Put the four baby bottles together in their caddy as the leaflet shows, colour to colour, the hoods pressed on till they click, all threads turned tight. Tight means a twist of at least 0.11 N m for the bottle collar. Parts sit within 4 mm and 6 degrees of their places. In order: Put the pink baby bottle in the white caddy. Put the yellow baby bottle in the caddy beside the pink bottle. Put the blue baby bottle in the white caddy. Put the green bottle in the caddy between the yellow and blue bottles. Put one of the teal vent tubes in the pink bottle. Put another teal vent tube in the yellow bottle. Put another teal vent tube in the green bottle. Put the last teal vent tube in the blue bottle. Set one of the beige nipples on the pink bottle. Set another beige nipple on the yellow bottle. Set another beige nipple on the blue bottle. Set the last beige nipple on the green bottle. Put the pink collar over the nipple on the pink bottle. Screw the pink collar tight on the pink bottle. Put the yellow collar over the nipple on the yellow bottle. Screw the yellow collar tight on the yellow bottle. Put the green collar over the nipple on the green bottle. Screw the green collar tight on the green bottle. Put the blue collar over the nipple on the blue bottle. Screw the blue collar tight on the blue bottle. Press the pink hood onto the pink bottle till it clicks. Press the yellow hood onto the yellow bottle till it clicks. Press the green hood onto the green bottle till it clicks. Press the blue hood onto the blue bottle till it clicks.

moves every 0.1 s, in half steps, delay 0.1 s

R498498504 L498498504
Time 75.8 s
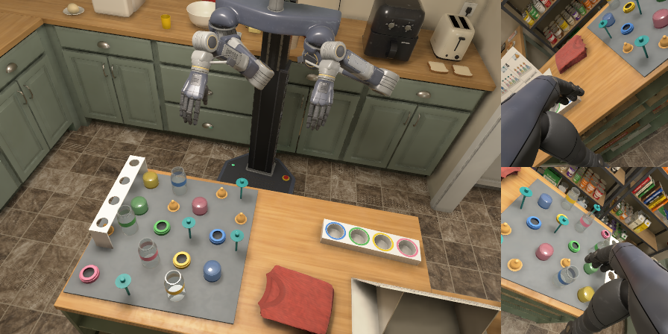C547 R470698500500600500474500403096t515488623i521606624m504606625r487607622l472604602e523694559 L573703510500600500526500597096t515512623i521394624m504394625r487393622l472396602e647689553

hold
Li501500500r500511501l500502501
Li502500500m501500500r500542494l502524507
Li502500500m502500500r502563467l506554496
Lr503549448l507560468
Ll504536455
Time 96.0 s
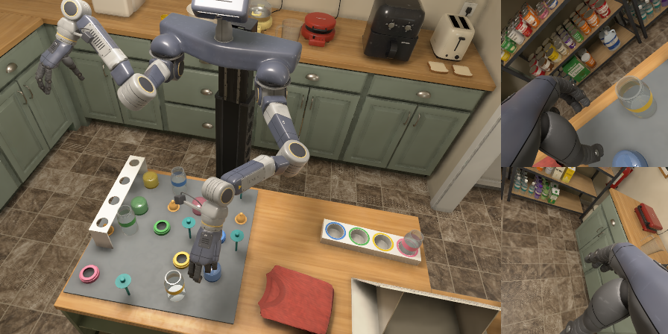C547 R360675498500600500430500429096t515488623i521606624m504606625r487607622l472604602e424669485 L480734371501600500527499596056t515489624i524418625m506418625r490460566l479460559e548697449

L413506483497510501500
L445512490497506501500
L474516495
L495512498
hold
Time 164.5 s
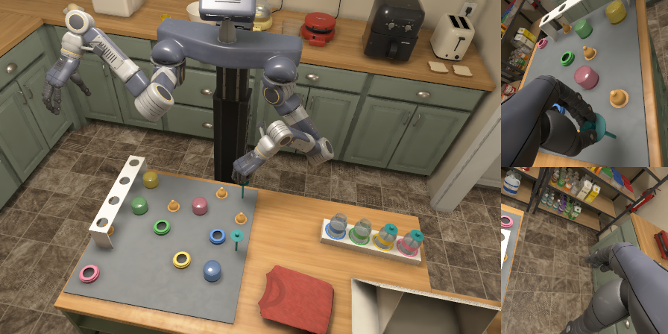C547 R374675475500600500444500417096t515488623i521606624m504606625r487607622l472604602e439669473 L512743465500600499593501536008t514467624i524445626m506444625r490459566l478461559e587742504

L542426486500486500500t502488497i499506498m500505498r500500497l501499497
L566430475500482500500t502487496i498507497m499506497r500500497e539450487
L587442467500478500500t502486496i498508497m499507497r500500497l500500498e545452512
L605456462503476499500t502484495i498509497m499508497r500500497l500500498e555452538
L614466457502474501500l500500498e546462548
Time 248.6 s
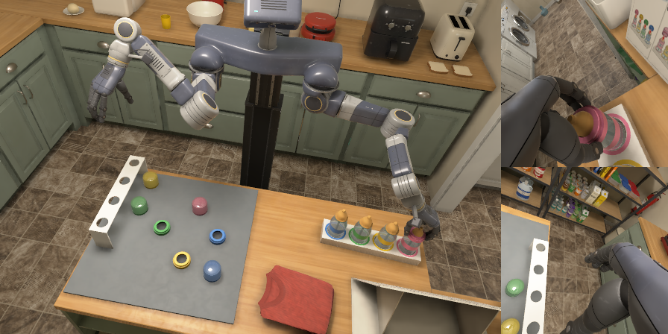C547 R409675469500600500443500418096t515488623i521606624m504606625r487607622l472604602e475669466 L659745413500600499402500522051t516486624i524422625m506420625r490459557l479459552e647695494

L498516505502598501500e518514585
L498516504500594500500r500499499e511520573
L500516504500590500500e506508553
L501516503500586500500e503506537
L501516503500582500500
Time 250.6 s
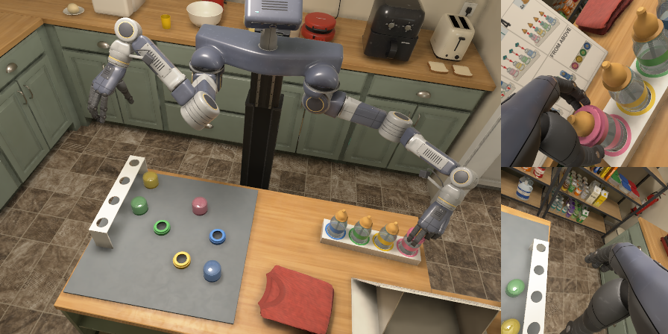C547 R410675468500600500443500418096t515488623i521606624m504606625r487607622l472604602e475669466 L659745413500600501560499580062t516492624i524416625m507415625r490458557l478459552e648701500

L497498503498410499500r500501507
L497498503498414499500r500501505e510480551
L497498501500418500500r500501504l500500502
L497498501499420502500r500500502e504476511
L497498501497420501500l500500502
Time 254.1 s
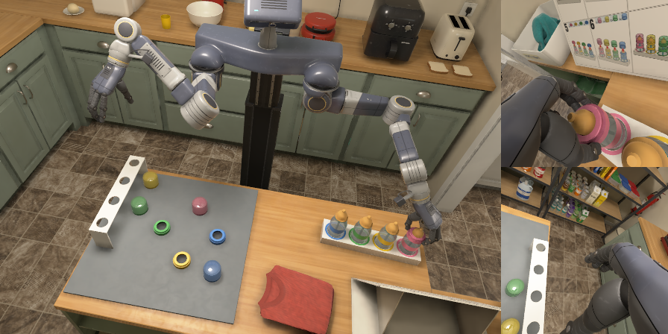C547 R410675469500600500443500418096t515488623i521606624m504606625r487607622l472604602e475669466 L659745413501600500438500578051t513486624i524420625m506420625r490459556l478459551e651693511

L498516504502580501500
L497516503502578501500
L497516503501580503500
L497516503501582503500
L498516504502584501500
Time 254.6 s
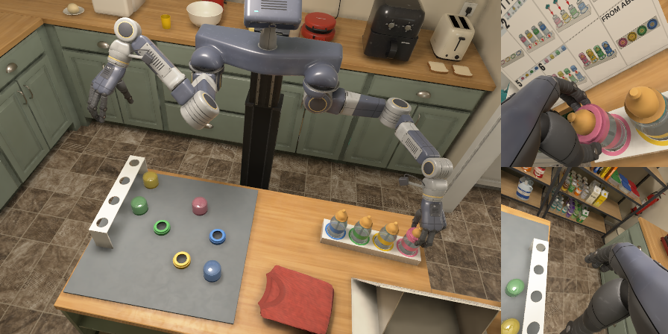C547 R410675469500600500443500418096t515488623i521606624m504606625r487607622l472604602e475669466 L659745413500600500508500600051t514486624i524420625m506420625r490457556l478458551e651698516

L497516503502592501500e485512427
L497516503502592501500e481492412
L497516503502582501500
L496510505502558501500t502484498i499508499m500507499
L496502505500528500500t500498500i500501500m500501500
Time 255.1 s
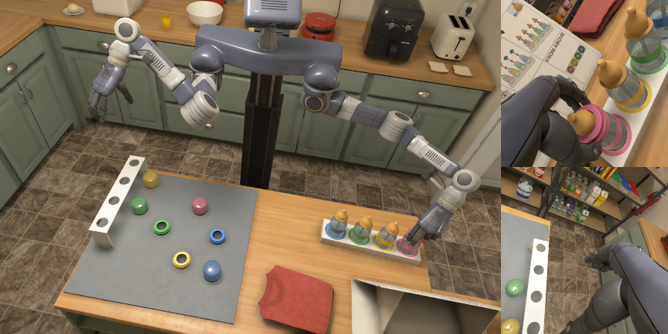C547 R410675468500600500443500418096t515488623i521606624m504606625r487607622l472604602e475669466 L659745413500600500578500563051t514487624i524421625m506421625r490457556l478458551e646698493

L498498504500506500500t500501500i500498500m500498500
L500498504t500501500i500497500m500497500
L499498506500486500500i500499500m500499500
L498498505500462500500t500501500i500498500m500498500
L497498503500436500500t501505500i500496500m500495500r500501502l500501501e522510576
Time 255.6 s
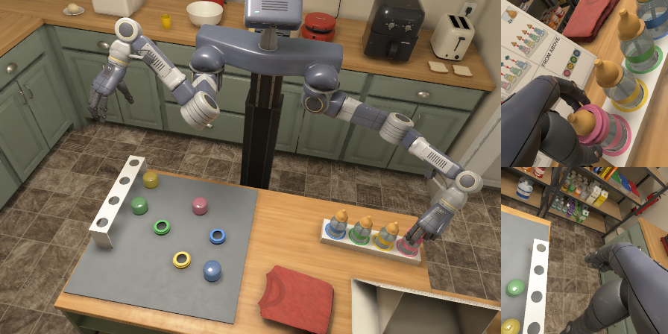C547 R410675468500600500443500418096t515488623i521606624m504606625r487607622l472604602e475669466 L659745413500600500574500567056t514489624i524418625m506418625r490457556l478458551e646699494

L498498504500416500500m500496500r500502506l501502505
L498496504498410499500t501502500r500501505l500501503
L497496503498414499500l501502503
L496498500500418500500r500500502l501502503e508466541
L497498501500422500500r500500502
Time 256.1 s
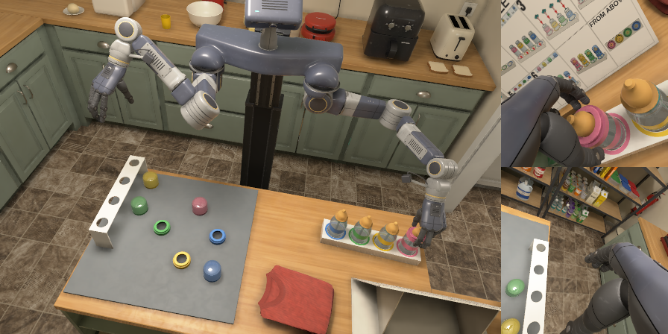C547 R410675469500600500443500418096t515488623i521606624m504606625r487607622l472604602e475669466 L659745413500600501506499600064t515493624i524414625m506414625r490459561l479461556e651699515

L499498502497424501500r500500502e503472503
L499498502497422501500r500500502l500500501
L499498502500420500500r500500502l500500501
L497498501500418500500
L497498501500410500500r500501501l500499501e490482434
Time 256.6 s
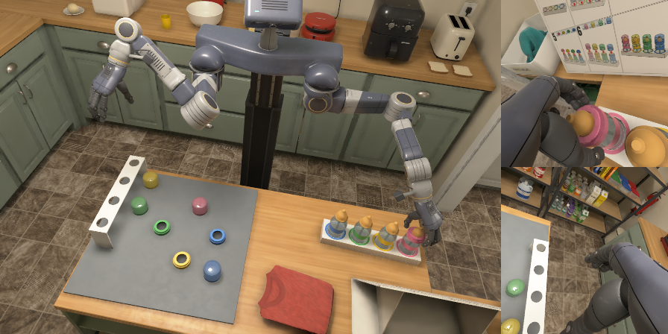C547 R410675468500600500443500418096t515488623i521606624m504606625r487607622l472604602e475669466 L659745413500600500437500578064t515493624i524414625m506414625r490459565l479462558e652691514

L499498502500404500500r500501501
L499496502501400498500e476494408
L499498502500400500500
L499498502500400500500e459504402
L498498504502402501500t500495500i500504500m500503500
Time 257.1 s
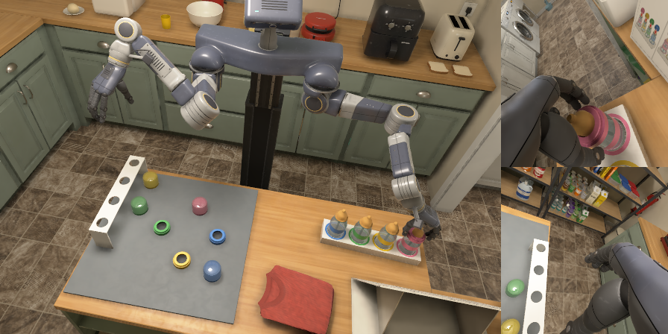C547 R410675468500600500443500418096t515488623i521606624m504606625r487607622l472604602e475669466 L659745413500600499400500498064t515493624i524414625m506414625r490460566l479461559e647689494

L496498505502414501500t500493500i500505500m500505500
L494500504502430501500i500505500
L496500505502458501500t500495500i500505500m500505500
Lt500501500i500505500m500499500
Lt501492500i499503500m500503500
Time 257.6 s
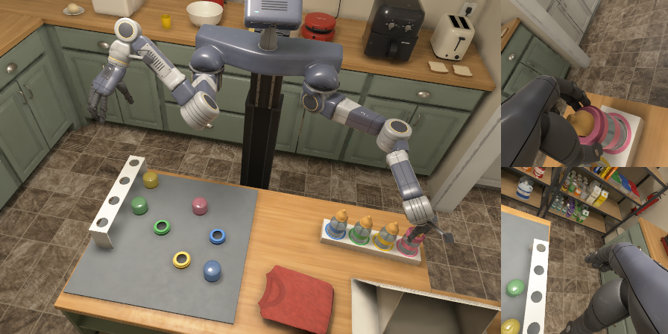C547 R410675468500600500443500418096t515488623i521606624m504606625r487607622l472604602e475669466 L659745413500600500420500440054t515488624i524420625m506418625r490460566l479461559e636691476

Lt501481498i499507499m500508499r500500497l500500498
Lt502471494i498512498m500513497l501500497
L497500501i499513498r500500497
L499508502t502472494i499515498m500515497r500500497l501499497
L498514504500506500500t502473494r500500497
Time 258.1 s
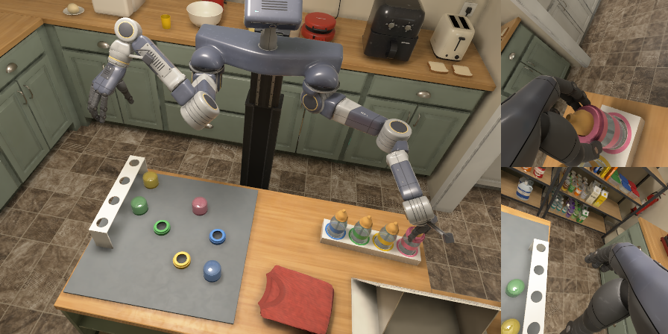C547 R410675468500600500443500418096t515488623i521606624m504606625r487607622l472604602e475669466 L659746413500600500420500440050t515485624i524420625m506419625r490460562l479461556e636692475

L497514503500530500500i498515498r500500497l500500498e516500523
L499514502500556500500t501473494r500500497l500500498e531494543
L499514502501580503500e542494563
L498514504501594503500e545494580
L498514504502600501500r500499498l500499498e542498592
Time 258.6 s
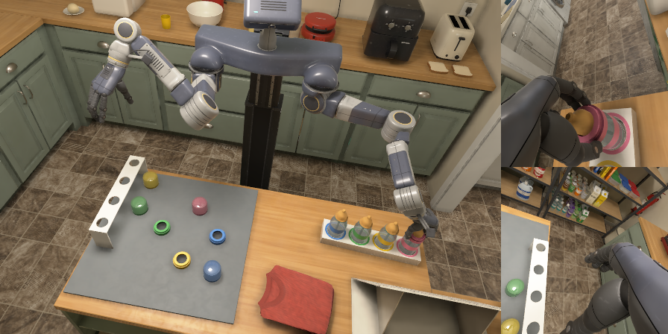C547 R409675469500600500443500418096t515488623i521606624m504606625r487607622l472604602e475669466 L659746413500600500401500484050t516485624i524420625m506419625r490460558l479460553e642690484

L500516504502600501500e535502588
L500516504501600503500e528504592
L498514504499600502500r499498499l500499499e521514589
L499516502500594500500e513514572
L501516503500586500500e507508552
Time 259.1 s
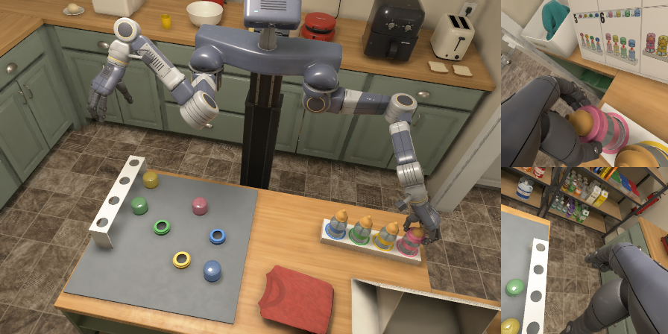C547 R409675469500600500443500418096t515488623i521606624m504606625r487607622l472604602e475669466 L659746413500600500429500570050t515485624i524421625m506419625r490458556l478459551e651689508

L501514503500580500500e503518541
L501516503499578502500e501534522
L501516503501576503500
L501514503500576500500
L502514501500580500500
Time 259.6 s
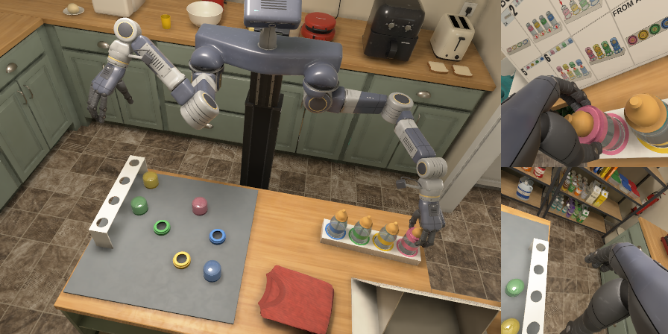C547 R409675469500600500443500418096t515488623i521606624m504606625r487607622l472604602e475669466 L659746413500600500495500600050t515486624i524421625m506420625r490458556l478458550e652694517

L501516503502586501500
L501516503502594501500e484518425
L501514503499590502500e481500412
L499514502499578502500e475492410
L499510502500554500500t500485498i499507499m500507499e478490428
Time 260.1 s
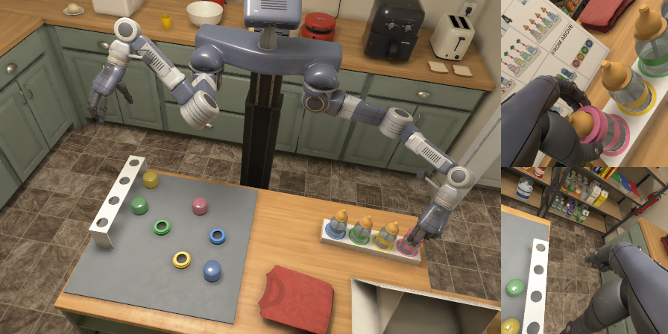C547 R410675468500600500443500418096t515488623i521606624m504606625r487607622l472604602e475669466 L659746413500600499568500573050t516486624i524421625m506420625r490458556l478458550e648699501

L499500502502524501500t499500500i501500500m500500501e485492465
L498496504t499501500i500499500m500498500
L498496504500500500500t499502500i500497500m500497500
L498498504498486499500t499500500i500499500m500499500
L498498504498460499500t499501500i500498500m500498500
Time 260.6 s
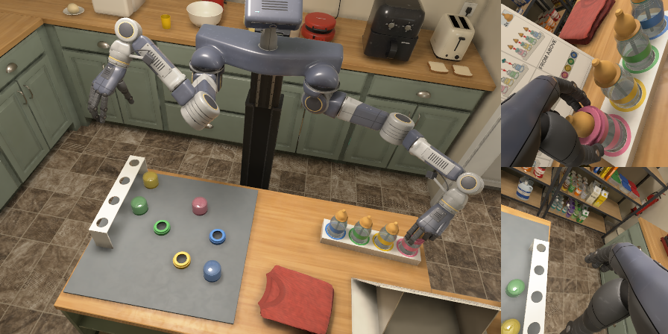C547 R410675468500600500443500418096t515488623i521606624m504606625r487607622l472604602e475669466 L659746413500600500579500562056t516489624i524419625m506418625r490458556l478458550e646697493

L498498504500436500500t499504500i500495500m500497500r500500503l500501503e522508576
L498498504500418500500r500501504
L498496504500414500500t500502500r500503504l501502506
L497496503498418499500r500501505l500501503
L497498501498420499500r500501504l500500502e508464541
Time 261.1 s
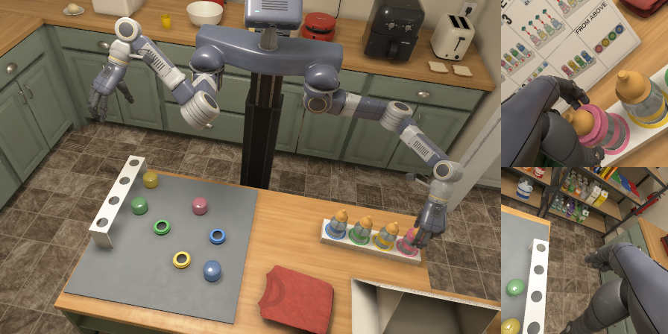C547 R410675469500600500443500418096t515488623i521606624m504606625r487607622l472604602e475669466 L659746413500600501523499597063t515492624i524414625m506415625r490460561l478460555e651699511

L497498501497424501500r500500504l500500502
L497498503499426502500r500500502e502468505
L497500503499424502500r500500502e499506488
L499498502500416500500l501500501e494540469
L500496500500416500500t500494500i500505500m500505500l501501502
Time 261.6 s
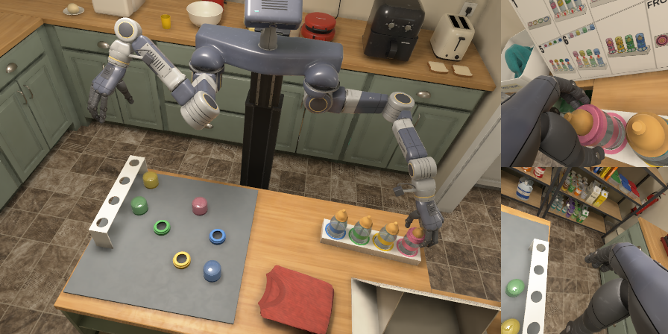C547 R410675468500600500443500418096t515488623i521606624m504606625r487607622l472604602e475669466 L659746413500600500452500588063t515492624i524414625m506415625r490460565l478460558e652692517

L500496500498426499500
L499498502501446498500t500495500i500505500m500505500l500500501
L498498504501474498500t500495500i500505500m501500500
Lt500501500i500505500
Li500505500
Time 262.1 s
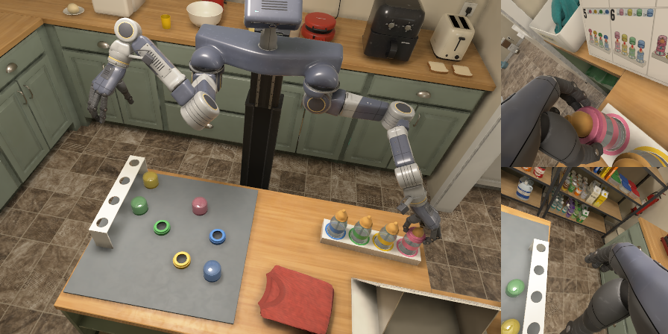C547 R410675468500600500443500418096t515488623i521606624m504606625r487607622l472604602e475669466 L659746413500600499417501555053t515487624i524421625m506418625r490460566l478461560e650696507

L498498504502500501500t500491499m499505499r500500499l501500499
Lt501478497i499507499m499510498r500500497l501500497
Lt502470494i498511498m499513497
Li498512498m500513497r500500497l501500497
Lt502472494i498515497m500515496r500500497
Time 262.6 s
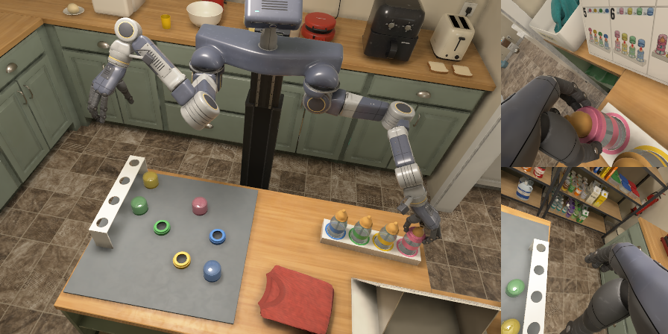C547 R410675468500600500443500418096t515488623i521606624m504606625r487607622l472604602e475669466 L659746413500600500417500555050t515485624i524422625m506419625r490460563l479461557e650696507

L498506504t503462489i498520496m500521495r500500497l500500498
L498516504t504460487i498521495m500522494r500500497l500500498
L500518504500514500500t504459487r500499497l500500498
L500516504502536501500l500499498
L500516504502558501500e506506540
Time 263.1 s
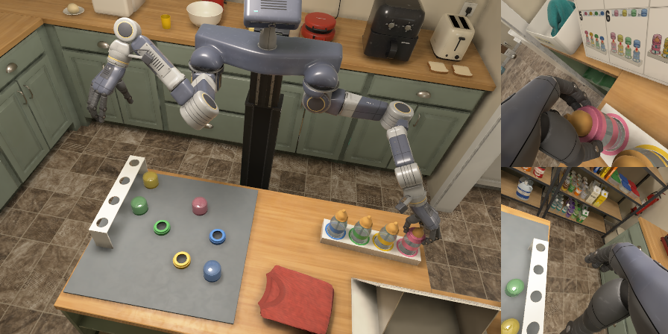C547 R409675469500600500443500418096t515488623i521606624m504606625r487607622l472604602e475669466 L659746413500600499421501562049t517484624i524422625m506420625r490460559l479461553e650697508

L502516505502574501500t501460487i497522495r500499498l500499498
L502516505500574500500
L503516503500564500500
L504522502500554500500t500460487r499499499l500499499
L502532501500544500500e497524503
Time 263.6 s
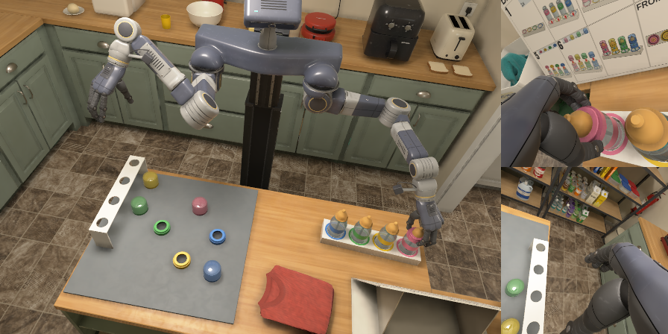C547 R409675469500600500443500418096t515488623i521606624m504606625r487607622l472604602e475669466 L659746413501600500471500596048t517484624i524422625m506420625r490459557l478459551e651699516

L500536504502550501500t502459487r500498499e495524496
L502534505504566502500
L503534503504578502500
L503534503504586502500
L502532505504594500500
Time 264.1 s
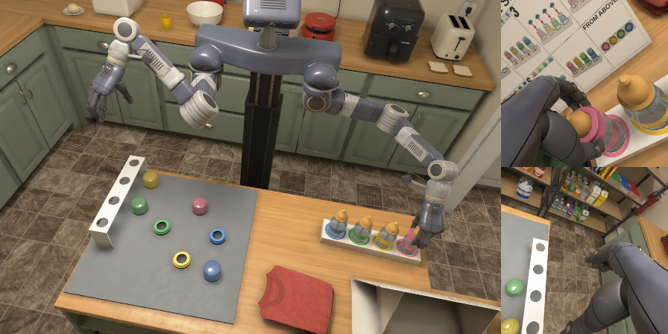C547 R409675469501600500443500418096t515488623i521606624m504606625r487607622l472604602e475669466 L659747413500600499529501596048t519485624i523423625m505421624r490457556l478458551e650704512

L502532505503590499500
L503532503502576501500e474484411
L501532503504550502500e477482435
Le486498472
hold
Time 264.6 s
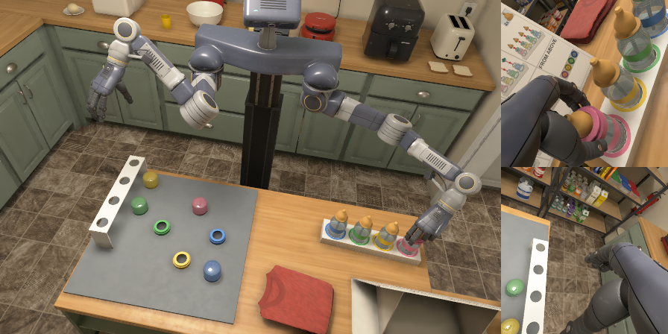C547 R409675469501600500443500418096t515488623i521606624m504606625r487607622l472604602e475669466 L659747413500600499580501561048t523486624i523424625m505423624r490457556l478458551e645700492

hold
L501516503t497460488i499519496m501517496
L501504503t497470494i499514498m501512498
L501498503t499490499i500505500m500505500
L500496504500500500500t500501500i499499500m499500500
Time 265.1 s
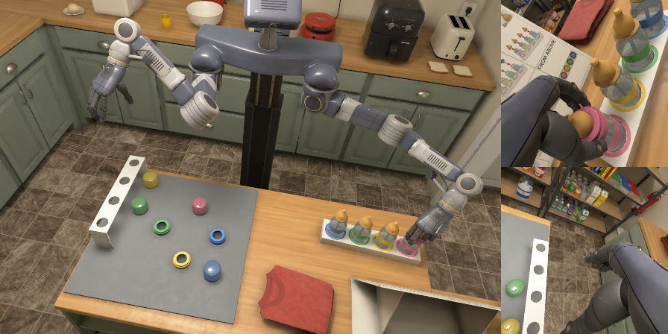C547 R410675468500600500443500418096t515488623i521606624m504606625r487607622l472604602e475669466 L659746413500600500580500560049t522486624i523423625m506422624r490457556l478458551e645699491

L498496505t501502500i499498500m500499500
L498496505500498500500t501502500i499497500m500497500
Lt500503500i500496500m500496500
Lt496507500i501492500m501492500r500502504l500501503
Lt495504500i501495500m501495500
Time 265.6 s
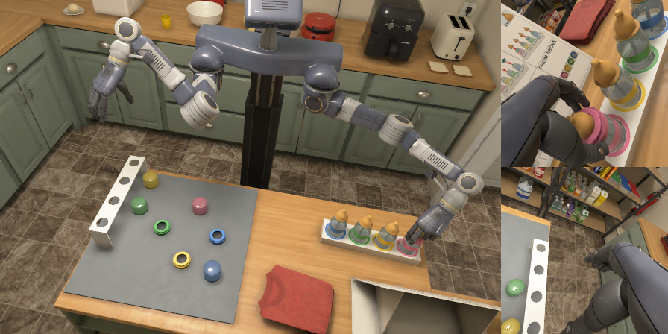C547 R410675468500600500443500418096t515488623i521606624m504606625r487607622l472604602e475669466 L659746413499600500579500561058t522491624i523418625m505418625r490457556l478458551e645699492

Lt495501500i501497500r500502507l501502506
L497494501t496501500i500497500m500497501r500500504l501501503
L497474503r500500502
L497452503m500498500r500500502l500500502
L497436503
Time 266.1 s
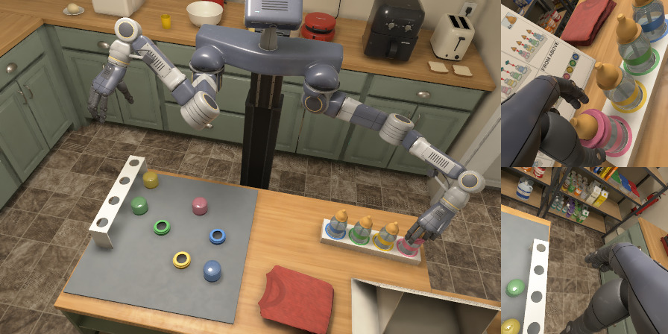C547 R410675468500600500443500418096t515488623i521606624m504606625r487607622l472604602e475669466 L659742413500600500579500561069t516495625i523412625m506411625r490459563l479460556e645698492

L488432501r500500502
L461446500498498499500r500500502l500500502e509482513
L429464496500496500500e511494529
L397478495500494500500
L376486492500494500500
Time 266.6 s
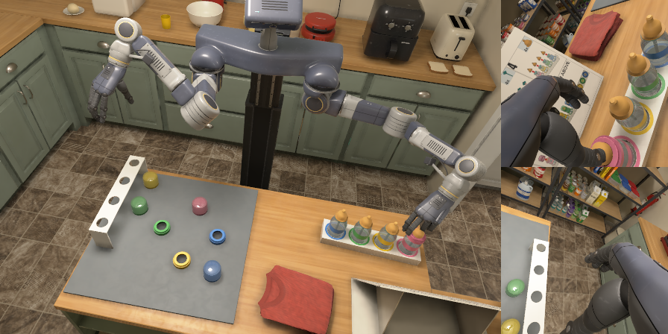C547 R410675468500600500443500418096t515488623i521606624m504606625r487607622l472604602e475669466 L648729412500600500578500563069t515495625i523412625m506411625r490459566l478461559e647693496

L370492491500494500500e502510510
L368496490500494500500e499502497
L368498490499494502500e495504487
L368500490499494502500e491504476
L368500490499492502500e487496466
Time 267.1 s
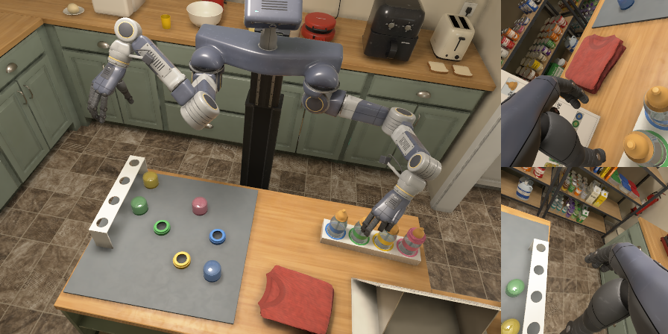C547 R410675468500600500443500418096t515488623i521606624m504606625r487607622l472604602e475669466 L612727409500600500574500567069t515495625i523412625m506411625r490459566l478461559e648695498

L368498490500492500500e484486458
L368498490498492499500e477480445
L370500491497492501500e473480444
L370498491499492502500e465474436
L370498491500492500500e453478426
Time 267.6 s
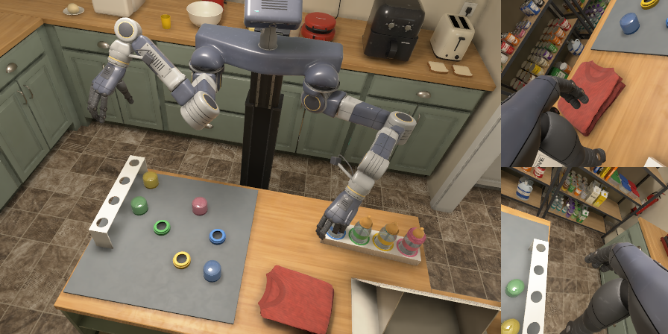C547 R410675468500600500443500418096t515488623i521606624m504606625r487607622l472604602e475669466 L576728405500600500569500572069t515495625i523412625m506411625r490459566l478461559e643691485

L370496491500492500500e443478423
L368498490499492502500e432476423
L370500491499492502500e422478425
L370498491497492501500e413478430
L370498491498492499500e401482433
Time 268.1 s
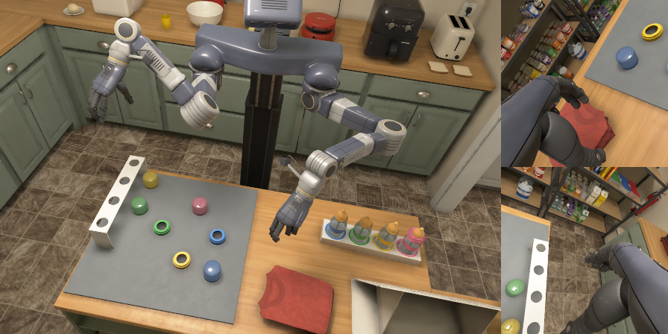C547 R410675468500600500443500418096t515488623i521606624m504606625r487607622l472604602e475669466 L540728402500600501564499577069t515495625i523412625m506411625r490459566l478461559e626684465

L371498489500492500500e393484440
L371498489499492502500e391490450
L372498492497492501500e382492460
L372500492497494501500e377494470
L374502491497494501500e370500481
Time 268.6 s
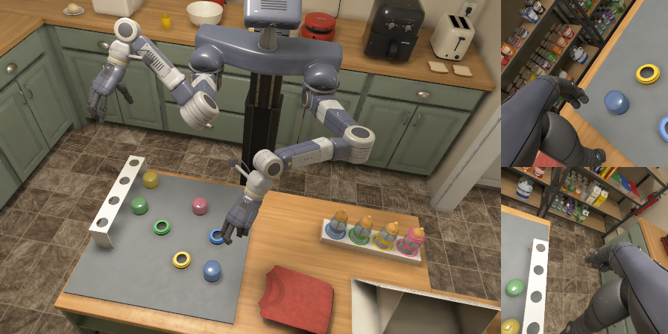C547 R410675468500600500443500418096t515488623i521606624m504606625r487607622l472604602e475669466 L503728398500600500558499581069t515495625i523412625m506411625r490459566l478461559e596679449

L383508491499494502500e379510491
L394520491500494500500e385518502
L408538493498494499500e390524509
L421554495497494501500
L439570494499494502500
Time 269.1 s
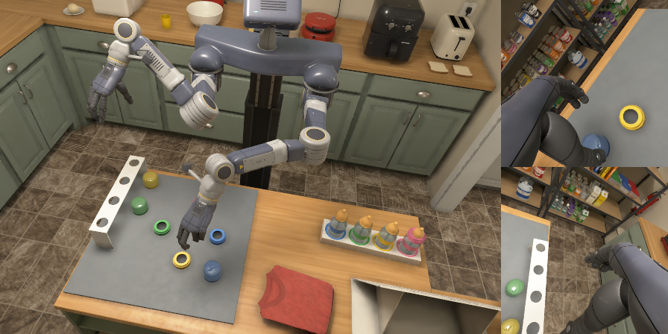C547 R409675468500600500443500418096t515488623i521606624m504606625r487607622l472604602e475669466 L473734396501600500553499585069t515495625i523412625m506411625r490459566l478461559e563682448

L454584495499496502500
L471594496497496501500
L486594498498496499500e460548519
L496576498500496500500e473536516
L502548501
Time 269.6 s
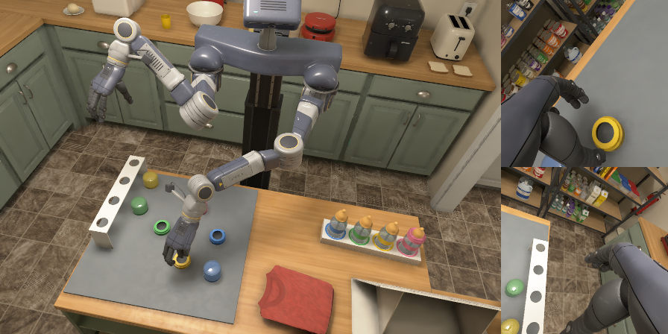C547 R409675468500600500443500418096t515488623i521606624m504606625r487607622l472604602e475669466 L462757395501600500550499587069t515495625i523412625m506411625r490459566l478461560e546694453

L505524502
hold
hold
hold
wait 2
L505498502
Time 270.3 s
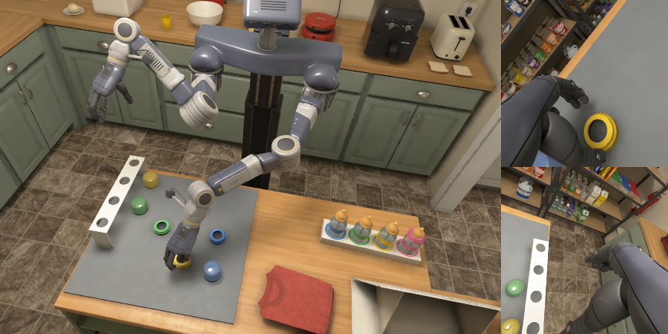C547 R409675468500600500443500418096t515488623i521606624m504606625r487607622l472604602e475669466 L462762394500600500549500587069t515495625i523412625m506411625r490459566l478461559e545697454

L508498501
hold
hold
hold
L502518505
